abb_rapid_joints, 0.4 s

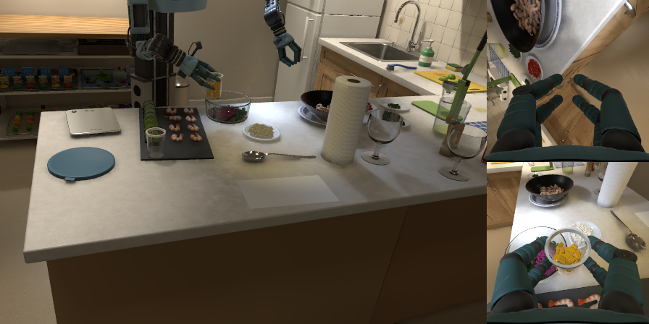R joints 4 2 25 104 56 -84 26, 519 -248 1089, 61 62 -50, 71 -70 0, 50, tips 19 -33 131, 19 33 131, -19 32 131, -19 -32 131. L joints 70 70 -96 118 35 -59 77, 511 308 1073, 57 12 -81, -80 -13 -58, 15, tips 19 16 131, 19 -15 131, -19 -16 131, -19 15 131. Torso joints 912. Base. Camera 1525 -1374 1570, -52 71 -47, 77 63 9
T_ROB_R: MoveAbsJ [3.8,1.8,25.3,104.4,55.5,-83.5,26.0], vmax, fine, tool0;
T_ROB_R: g_MoveTo 49.8;
T_ROB_R: Set_thumb [18.6,-33.0,131.1];
T_ROB_R: Set_index [18.6,33.0,131.5];
T_ROB_R: Set_middle [-18.6,32.2,131.2];
T_ROB_R: Set_ring [-18.6,-31.8,131.2];
T_ROB_L: MoveAbsJ [69.7,70.2,-95.6,117.6,34.5,-59.4,76.6], vmax, fine, tool0;
T_ROB_L: g_MoveTo 14.7;
T_ROB_L: Set_thumb [18.5,15.7,131.1];
T_ROB_L: Set_index [18.6,-15.1,131.2];
T_ROB_L: Set_middle [-18.6,-15.7,131.0];
T_ROB_L: Set_ring [-18.6,15.3,130.8];
Set_torso [912.5];
Set_base [0.0,0.0,0.0];

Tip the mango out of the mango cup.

T_ROB_R: MoveAbsJ [0.7,2.3,14.6,114.4,37.7,-78.5,27.2], vmax, fine, tool0;
T_ROB_R: g_MoveTo 34.9;
T_ROB_R: Set_thumb [18.6,-26.5,130.3];
T_ROB_R: Set_index [18.6,22.1,129.8];
T_ROB_R: Set_middle [-18.6,23.2,129.7];
T_ROB_R: Set_ring [-18.6,-23.1,129.6];
T_ROB_L: MoveAbsJ [69.7,70.3,-95.6,117.7,34.5,-59.4,76.6], vmax, fine, tool0;
T_ROB_L: Set_thumb [18.5,16.0,131.2];
T_ROB_L: Set_index [18.6,-15.5,131.0];
T_ROB_L: Set_middle [-18.6,-15.8,130.9];
T_ROB_L: Set_ring [-18.6,15.7,130.7];
Set_base [0.1,-0.1,0.0];
